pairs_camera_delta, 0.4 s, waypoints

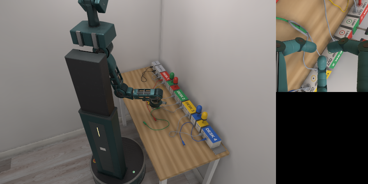R 166 77 1681, 30 3 95, 61 -77 -17, 24, tips 0 -20 136, 17 10 136, -17 10 136. Base. Camera 1287, -4 -74 -67

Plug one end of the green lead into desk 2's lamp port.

position x=-49 y=+113 z=-72 rotation rx=-10.8 ry=-25.0 rz=-6.7 grip=+1 thumb thumb_x=+0 thumb_y=+0 thumb_z=-1 index index_x=+0 index_y=+0 index_z=+0 middle middle_x=+0 middle_y=+0 middle_z=+0 | base forward=+0 left=+0 turn_left=+0.0
